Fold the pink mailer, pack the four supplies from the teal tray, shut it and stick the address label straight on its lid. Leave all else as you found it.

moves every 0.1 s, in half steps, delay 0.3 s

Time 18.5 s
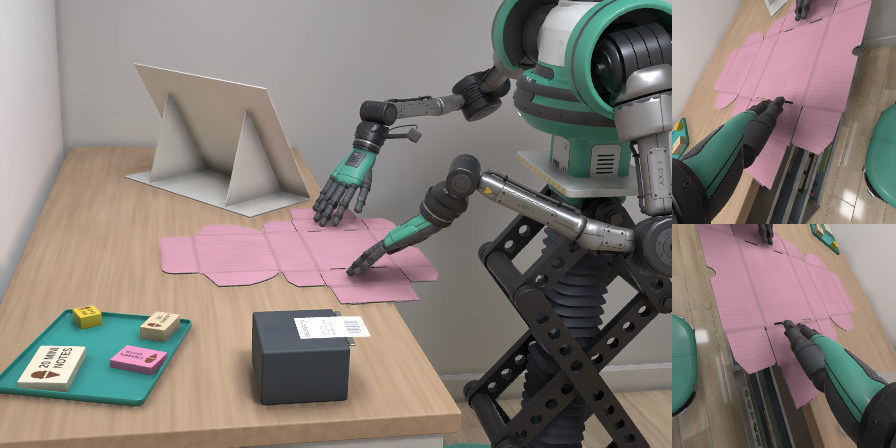C519 R521640667507599510439512421031t556604574i527644597m504655601r482645597l461621588e593587739 L539640575510599493586488451030t556397575i527356597m505346601r482355597l461379588e633610548

R487484484501500498500i500500499m503490510l499504495 L479484513499500497500
R482470480503502497500 L491474511505506504500
R487466488507506492500m502494505 L533478498513516512500m504506506
R489464469515512485500m499505495 L575494496518522518500m497495495
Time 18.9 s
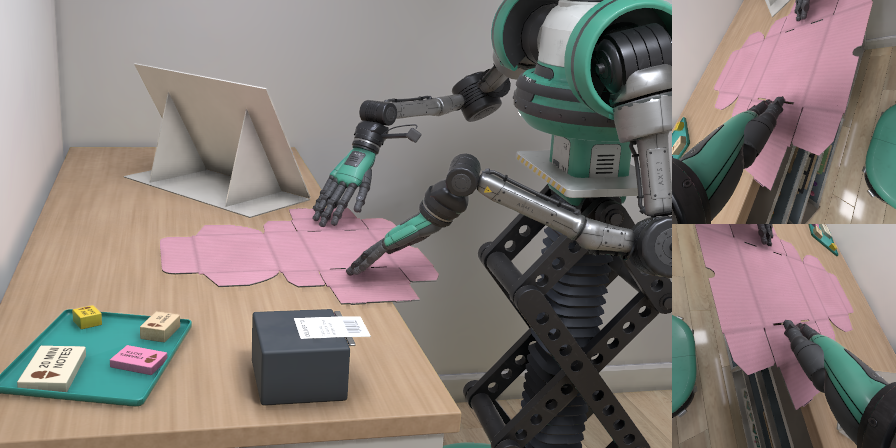C519 R520639667506599510439512421029t556604574i527643596m505652604r482645597l461618591e593587739 L539640575510599493587488452029t556397575i527356597m506349604r482355597l460379588e633611549

R484462418521520476500m498508492 L597514512523526522500m494493493
R472458372526526469500m498508492 L600530530526528526500m495493493e638434511
R463458353529528466500m499505495 L600540541528528527500m497495495
R459460351531528467500 L600542547528528527500m499497497
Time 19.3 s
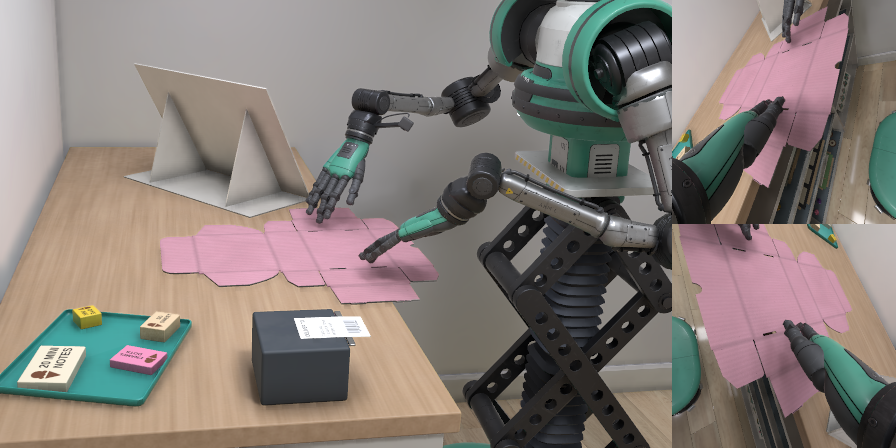C519 R518633662514598515436521426027t556604574i527643596m506647609r482645597l461620588e586589735 L546637577499600502582502442026t556397575i527356597m509354609r482355597l460379588e642608548

R458462353528526468500e390454321 L600542552527528528500e582420499
R463466364525524471500e404422344 L586540548526524526500e554442505
R465474384522522477500i500500501e424402369 L562538543520520521500
R473494418515516485500e452416407 L532546548512514513500
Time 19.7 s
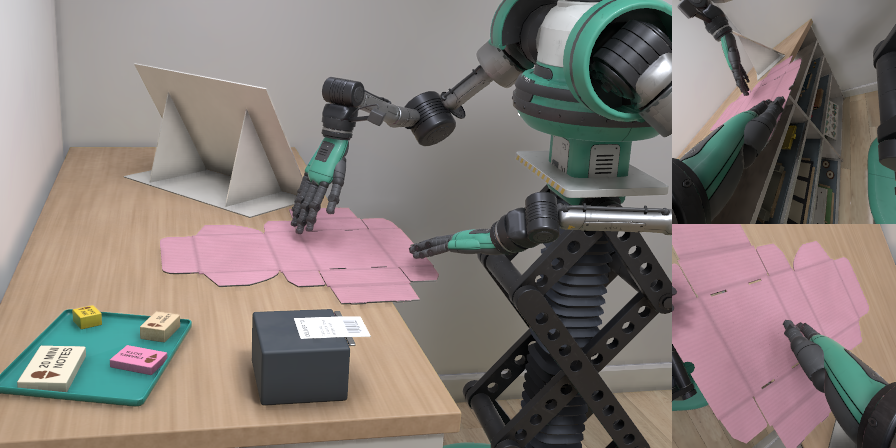C519 R511625633541587528432550446030t556604574i527643596m505654602r482645597l461621588e560594702 L566644586483596521566527430030t556397575i527356597m505347603r482355597l460379588e667593549

R483522456507508494500e478452452 L510560560
R495538487502504496500e494486482 L491566563502502501500
R502536501501502492500e502500490 L477556557
R506522502501500492500 L454538548
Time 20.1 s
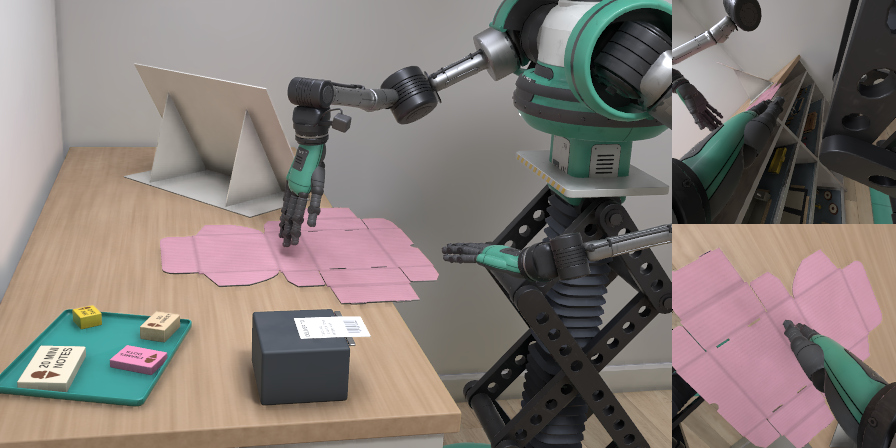C519 R506620612558574534436567463030t556604574i527644597m505654602r482645597l461621588e545577675 L576653596474590535553544427030t556397575i527356597m505347602r482355597l460379588e675586551

L422518542
L421506530
R498520504 L451500514
Rm502499501
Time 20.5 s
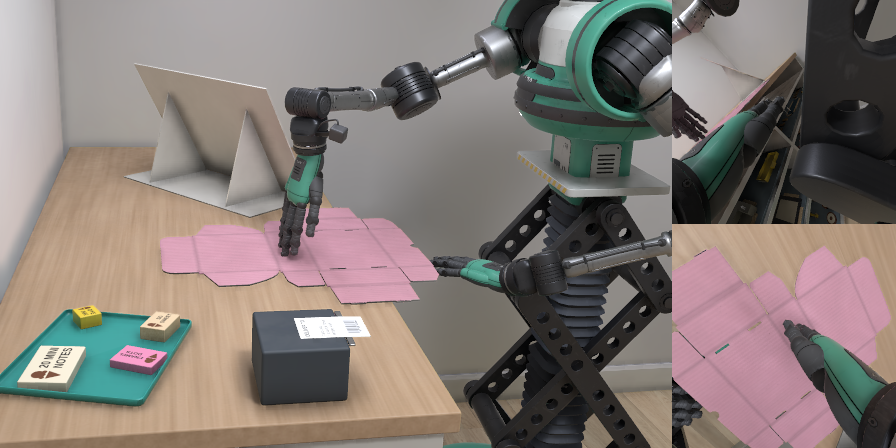C519 R507624612558574533435567464031t556604574i527643597m503655600r482645597l461621588e544575672 L571663607474590535552544427030t556397575i527356597m505347602r482355597l460379588e668595557

Rm502500500
hold
Rm502500500 L496500498
hold
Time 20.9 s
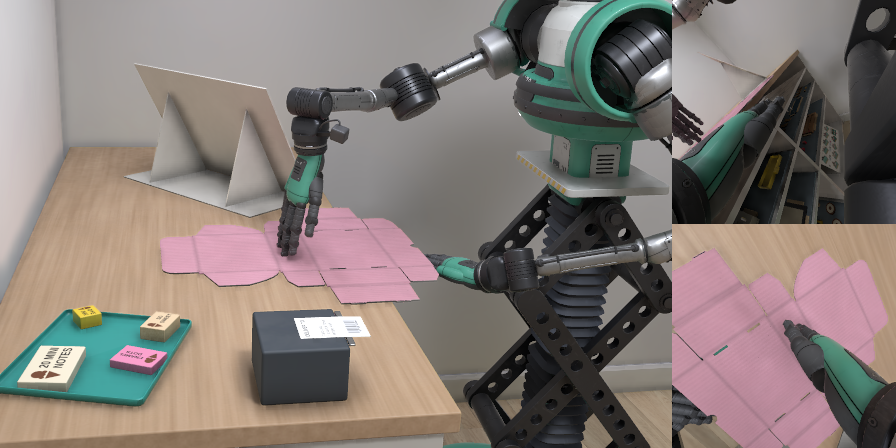C519 R506624611557575533434566463030t556604574i527643597m503653603r482645597l461621588e544575673 L562663610474590536552544427030t556397575i527356597m505347602r482355597l460379588e660602558

L494502500
Rm503500499 L493502497
hold
hold
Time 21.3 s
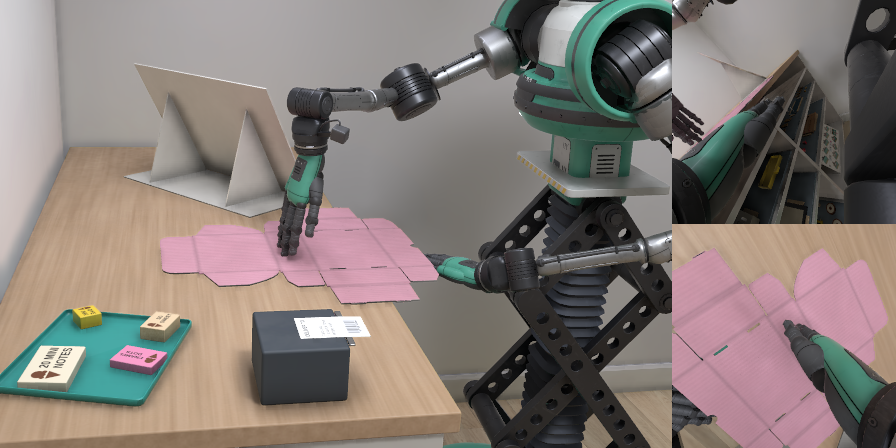C519 R506624611557575533434566463030t556604574i527643597m504653603r482645597l460621588e544575673 L562663610474590536552544427030t556397575i527356597m505347602r482355597l460379588e660602558

Rl500499500
Rm503501499
Rm503502499 L497496501
Rl499504495 L496464500
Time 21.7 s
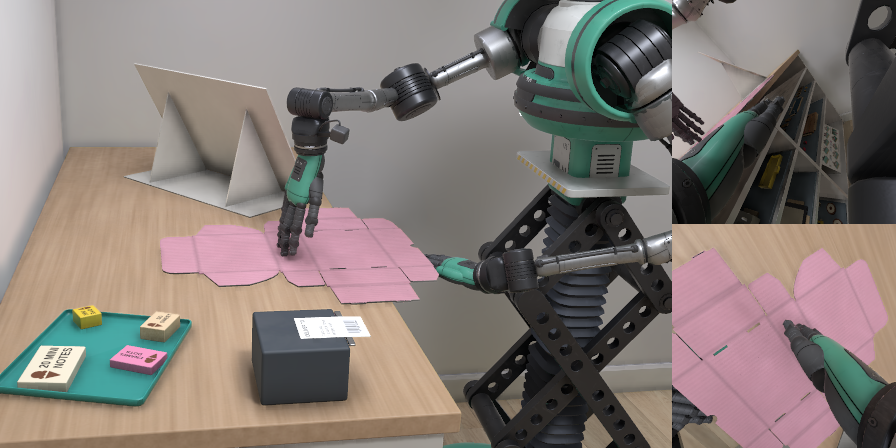C519 R506624611557575533434566463030t556604574i527643597m504653602r482645597l460621588e544575673 L562664610474590536552544427030t556397575i527356597m505347602r482355597l460379588e660602558

Rm503501500 L492428499e516488498
Rm503500500 L486406497e514488497
Rm503501499 L482402497e505494498
Rm503500499 L473404493e492504494
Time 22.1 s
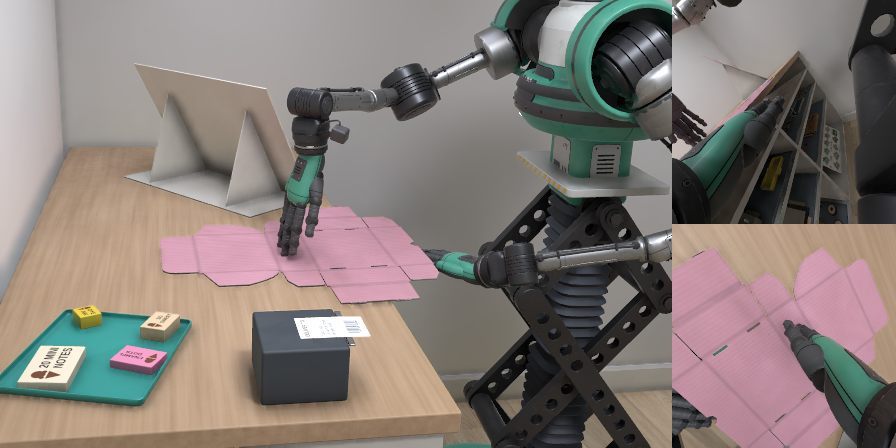C519 R506624611557575533434566464030t556604574i527643597m504653602r482645597l461618591e544575673 L562661610474590536552544427030t556397575i527356597m505347602r482355597l460379588e661602558

Rm503501498 L463406491e478516495
L451410488l500498497e459526494
Rm503500499 L443416487r500499499e442534494
Rm503500500 L433422485l499497495e425538493
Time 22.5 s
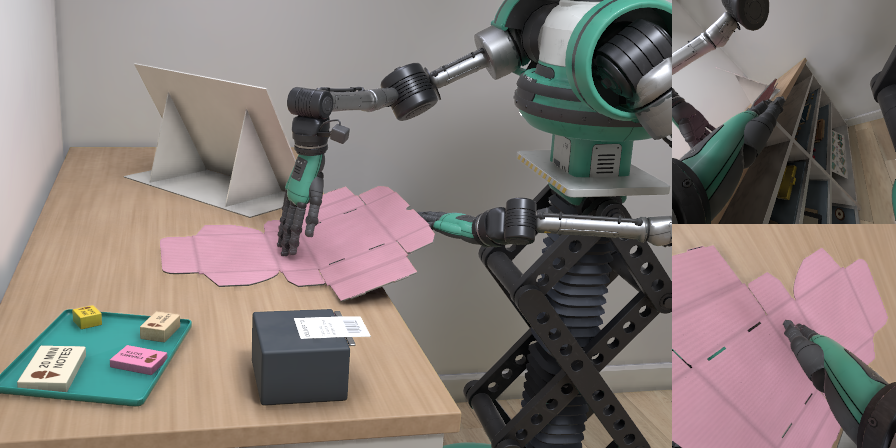C519 R506624611557575533434566464030t556604574i527643597m504653602r482645597l461620588e544575673 L558639609474590535552544427030t556397575i527356597m505347602r483356598l460379588e662600557

L424430484l498497495e411540491
Rm503502499 L417438481l498496494e398536491
Rm503501500 L413448480l498496493e392530490
L407454479l497496493e390520489
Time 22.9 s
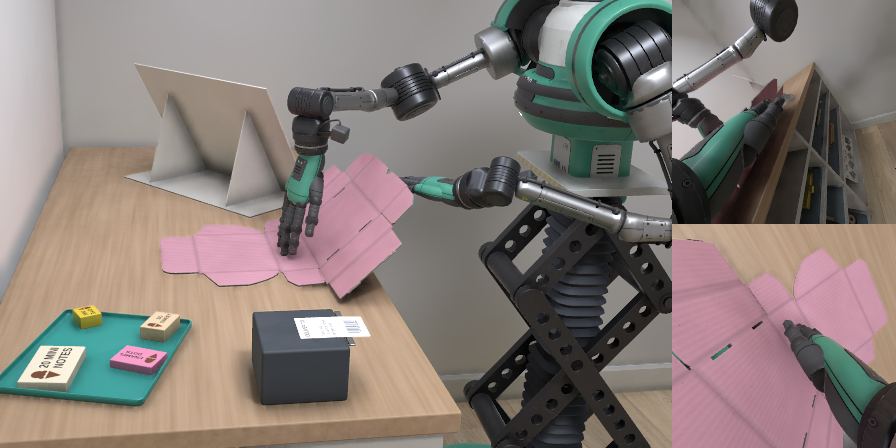C519 R506624611557576532434566464030t556604574i527643597m504653602r482645597l460621588e544575673 L547623607474590536552544427030t556397575i527356597m505347602r482355597l462380589e651607556

Rm503501498 L409462480l497497493e393512491
Rm503499500 L434476486e431504495
Rm503500500 L474496494l498500497
Rm503501499 L532518507l498498496
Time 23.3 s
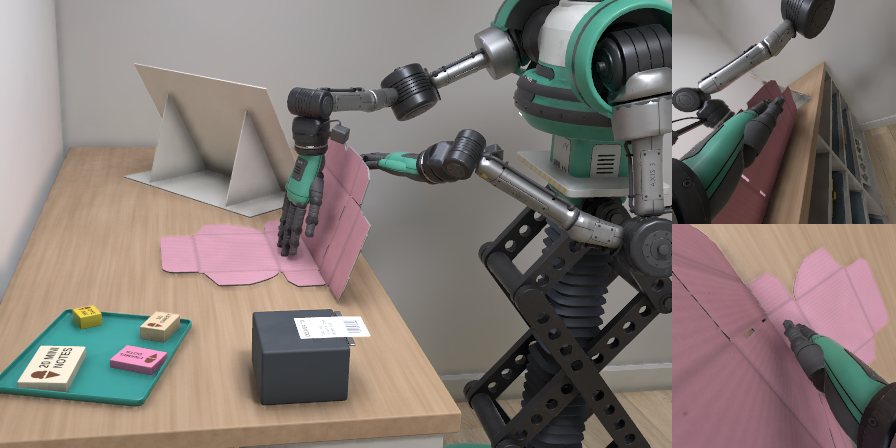C519 R506624611557575533434566464030t556604574i527643597m504653603r482645597l460621588e544575673 L532613604474590536552544427030t556397575i527356597m505347602r482355597l461378587e630613554

L581538514
Rm502502498 L604554510l499499499e633478509
L602562499e637464509
Rm502501498 L588566480l500500501e622452502
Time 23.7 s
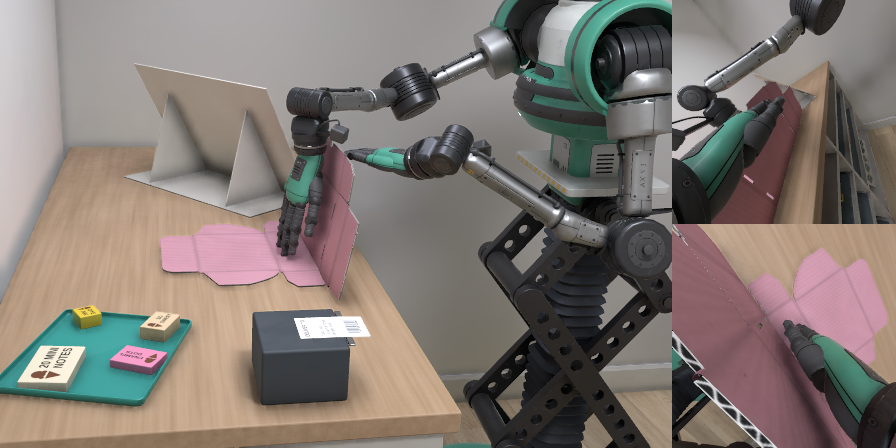C519 R506624611557575533434566464030t556604574i527643597m505652603r482645597l460621588e544575673 L529612604474590536552544427030t556397575i527356597m505347602r482355597l459376581e624613553

Rm502499500 L577566460l500500501e604446493
Rm502500500 L563558437l501501502e581448486
Rm502501499 L551550417l501500502e561454482
L542542403l501502503e544458481
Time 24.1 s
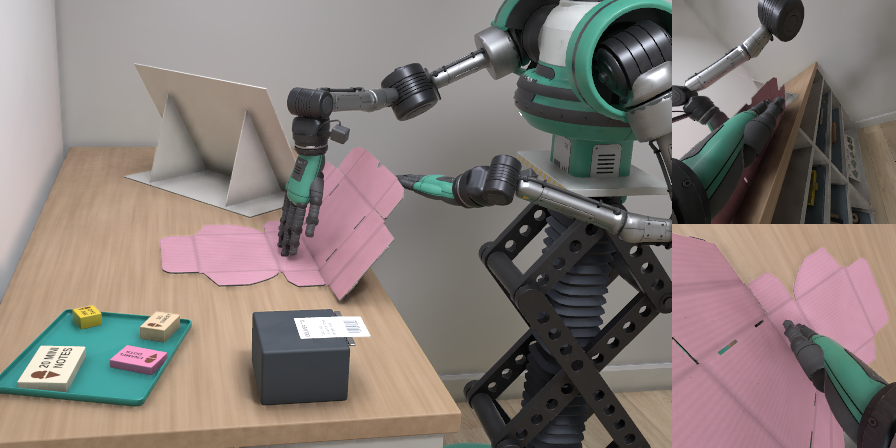C519 R506624611557575533434566464030t556604574i527643597m504654602r482645597l460621588e544575673 L550624602473589536552545427030t556397575i527356597m505347602r482355597l459375581e650607554

Rm503502497 L539540393e533464483
Rm503501498 L537540390e523472486
R501516503l500499500 L537536390e516480487
R489498495503500493500 L529500404499498497500
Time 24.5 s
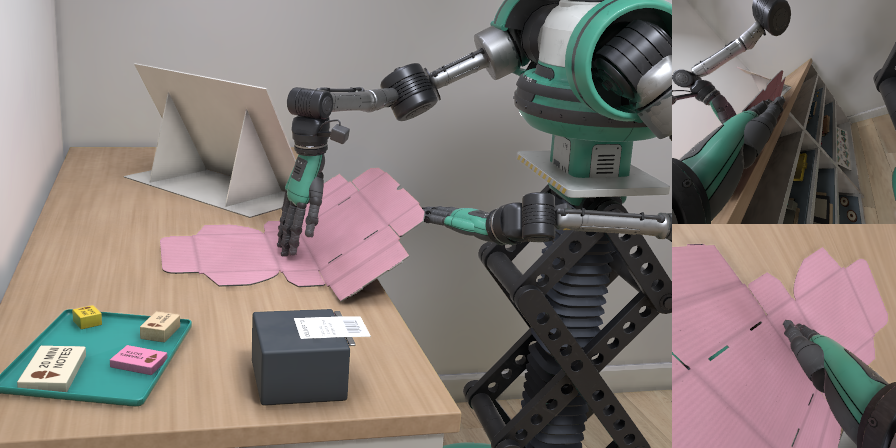C519 R506624611557575533434566464030t556604574i527643597m504653602r482645597l460621588e544575673 L561634586473590536552544427030t556397575i527356597m505347602r482355597l460377584e664597552

R478478491500498500500m503500500l500502497 L516458418497494497500
R490462509490486509500m501500500e489488537 L496446440497492497500
R519458538480472518500m498500501e495504602 L480462455497492497500
R548476572474462522500l499503496e515526649 L452480463495492496500
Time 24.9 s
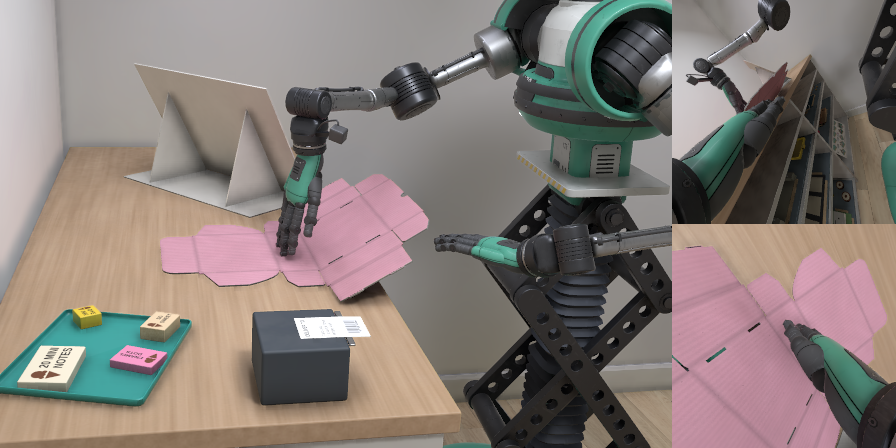C519 R505624611557575533434566464030t556604574i527643597m506654601r482645597l461618591e544575672 L568637565474590535553544428030t556397575i527356597m505347602r482355597l460378585e669591549

R563492589469456524500 L424492464495492496500
R566508596467454528500e570544667 L403500462495492496500
R566514596466452529500e592532665 L396502459495490496500
R560520585470454526500 L394502457494490498500
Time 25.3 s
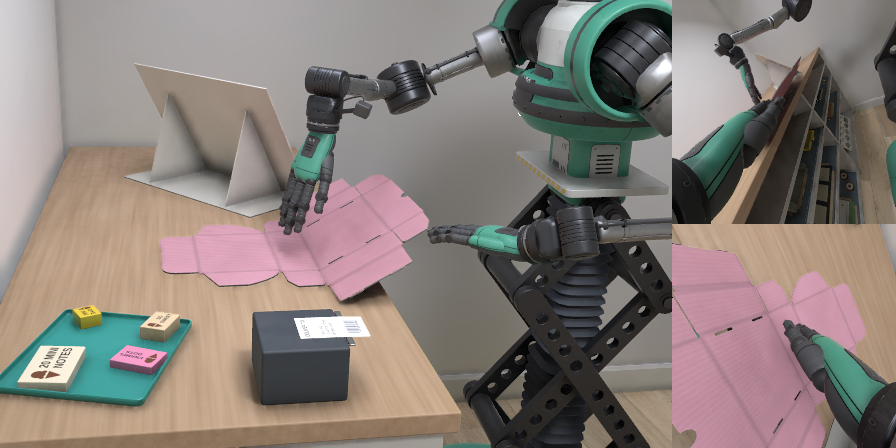C519 R508617619539586531435550443030t556604574i527643597m505654602r482645597l461620589e543575688 L562630555474591531558541430030t556397575i527356597m505347602r482355597l460378585e667591544

R553526571474460522500 L394502459494490498500
R548542548483474515500 L393504461494490498500
R545562527 L394504459494488498500
R532564511 L422502468496492498500
